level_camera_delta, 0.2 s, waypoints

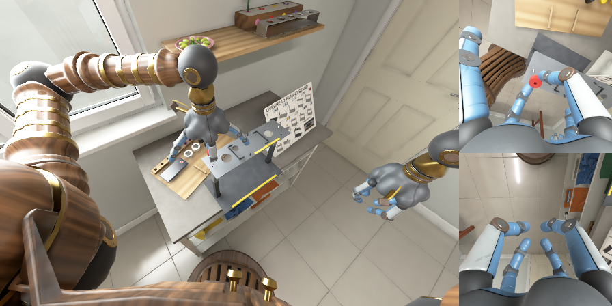R 480 556 223, 0 100 0, 19 0 98, 38, tips 0 -29 179, 28 0 179, 0 29 178, -28 0 179. L -65 447 355, 0 100 1, -28 -1 96, 23, tips 0 21 178, 129 0 170, 0 -21 179, -129 0 170. Base. Camera 804, 0 79 61, 100 0 0

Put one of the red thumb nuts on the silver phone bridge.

R500500500500500500501t500500500i501500500m500499499r501500500 L503510493499500500485t500498499i503500499m500504498r497500498 B500500500
